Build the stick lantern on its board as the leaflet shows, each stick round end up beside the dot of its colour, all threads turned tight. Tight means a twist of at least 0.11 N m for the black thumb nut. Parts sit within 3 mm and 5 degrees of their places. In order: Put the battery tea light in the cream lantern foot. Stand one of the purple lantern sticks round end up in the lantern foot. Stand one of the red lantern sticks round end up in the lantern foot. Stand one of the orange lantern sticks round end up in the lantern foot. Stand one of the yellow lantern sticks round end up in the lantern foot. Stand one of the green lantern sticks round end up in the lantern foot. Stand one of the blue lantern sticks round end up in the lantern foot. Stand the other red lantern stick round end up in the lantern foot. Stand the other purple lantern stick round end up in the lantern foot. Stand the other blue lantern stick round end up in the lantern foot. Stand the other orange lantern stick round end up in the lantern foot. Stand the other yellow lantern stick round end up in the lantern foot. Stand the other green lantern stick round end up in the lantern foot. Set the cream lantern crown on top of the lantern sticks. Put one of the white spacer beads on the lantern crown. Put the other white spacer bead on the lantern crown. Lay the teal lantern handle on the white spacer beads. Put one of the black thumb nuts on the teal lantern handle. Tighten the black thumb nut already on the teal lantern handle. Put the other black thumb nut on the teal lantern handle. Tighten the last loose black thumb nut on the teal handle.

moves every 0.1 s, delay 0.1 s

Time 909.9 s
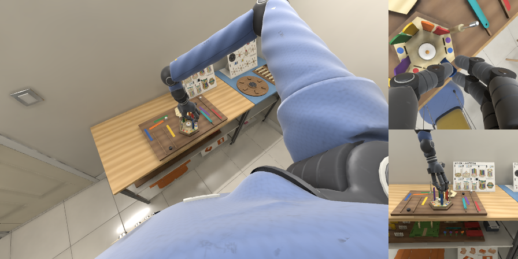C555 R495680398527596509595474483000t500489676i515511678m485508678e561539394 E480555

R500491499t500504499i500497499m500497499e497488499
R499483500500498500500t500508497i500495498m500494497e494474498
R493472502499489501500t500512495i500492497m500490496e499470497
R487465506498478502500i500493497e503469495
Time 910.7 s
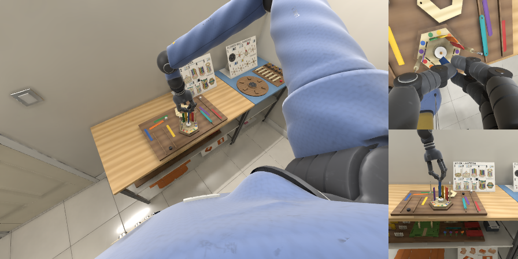C555 R485662404517597519591477535000t500494675i515505676m485506678e561521392 E480555

R474516506503465499500e492511503
R481521501503473499500e492513503
R488520498502484500500
R492515497501494501500
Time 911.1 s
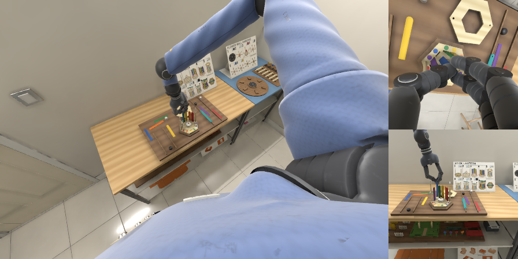C555 R475670406508596528564474572000t500494675i515505676m485506678e557524393 E480555

R496508497
R499502498500500500500
hold
hold
R498500498501498500500
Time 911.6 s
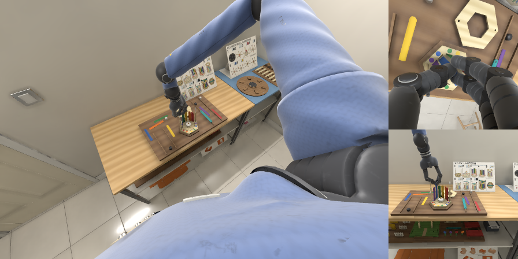C555 R474673406506596528563474574000t500494675i515505676m485506678e555527393 E480555

R496501498502496499500e498508501
R496502498502496498500e499514502
R498503498e502515502
R499504499e505514502
